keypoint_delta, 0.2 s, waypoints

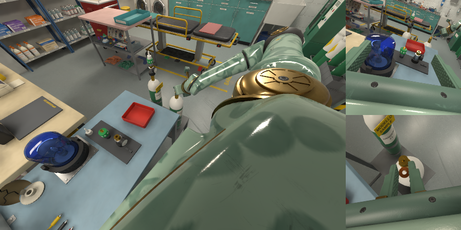R 38 484 528, -27 72 63, 92 0 39, 19. L -464 336 -40, 25 7 97, 97 -4 -25, 110. Base. Camera 574, 0 82 58, 100 0 0

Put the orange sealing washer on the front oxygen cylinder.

R502501503505499502496499498 L500500500
